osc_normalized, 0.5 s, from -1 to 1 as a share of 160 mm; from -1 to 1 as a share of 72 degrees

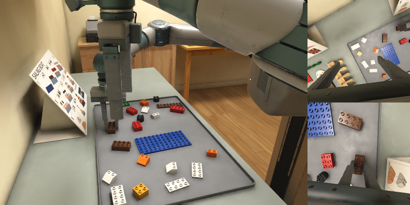R 686 22 823, 0 0 -100, 99 13 0, 30. L 573 350 1092, 0 0 -100, 0 -100 0, 128. Camera 487 804 1295, 3 -91 -42, -100 -4 0

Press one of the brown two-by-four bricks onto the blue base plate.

[-0.447, 0.234, 0.227, 0.005, -0.004, -0.428, 0.99, -0.002, 0.000, 0.001, 0.000, 0.000, 0.000, -1.00]
